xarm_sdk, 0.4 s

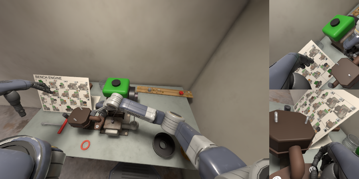R 383 258 109, -20 17 -97, 63 78 1, 1, tips 16 34 107, 20 57 109, 6 44 68, -10 41 61, -22 40 55. L 297 435 362, 0 0 -100, -99 17 0, 96, tips 15 12 123, 21 -106 124, 4 -106 125, -13 -107 122, -28 -104 102. Base. Head 5 47. Camera 111 9 674, 68 5 -73, 8 -100 0
right.set_servo_cartesian([383.1, 257.9, 109.3, 179.7, -15.0, 141.0])
right.set_gripper_position(13)
right.move_thumb(15.7, 34.1, 106.6)
right.move_index(19.8, 57.2, 109.0)
right.move_middle(6.4, 44.0, 67.9)
right.move_ring(-9.9, 41.0, 60.6)
right.move_little(-21.8, 39.9, 54.8)
left.set_servo_cartesian([297.3, 435.1, 361.6, 179.8, -0.1, -99.9])
left.set_gripper_position(850)
left.move_thumb(15.0, 12.0, 123.1)
left.move_index(21.1, -105.7, 124.2)
left.move_middle(4.0, -106.2, 125.3)
left.move_ring(-12.5, -106.9, 121.5)
left.move_little(-28.1, -104.4, 102.2)
base.move(0.0, 0.0, 0.0)
head.move(4.6, 47.0)

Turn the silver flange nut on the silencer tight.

right.set_servo_cartesian([383.8, 257.4, 107.6, 179.8, -15.0, 140.4])
right.set_gripper_position(68)
right.move_thumb(15.9, 29.0, 107.5)
right.move_index(21.9, 61.7, 108.9)
right.move_middle(6.4, 44.0, 68.5)
right.move_ring(-10.0, 41.5, 61.1)
right.move_little(-21.5, 39.9, 54.7)
left.set_servo_cartesian([297.5, 434.9, 361.6, 179.9, -0.1, -99.9])
base.move(0.0, 0.2, 0.0)
